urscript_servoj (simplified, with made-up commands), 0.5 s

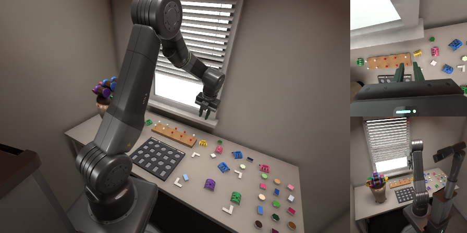R joints 23 37 82 10 52 -11, 544 -240 199, 20 7 -98, -28 -95 -12, 24. Torso joints 433. Base. Camera -203 -259 672, 81 19 -56, 26 -96 6
servoj([0.3991, 0.6440, 1.4331, 0.1765, 0.9151, -0.1953])
rq_move(200)
set_torso([0.433])
set_base([0.000, 0.000, 0.0000])

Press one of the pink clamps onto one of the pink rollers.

servoj([0.5591, 0.8070, 1.4328, 0.1722, 0.6811, -0.4283])
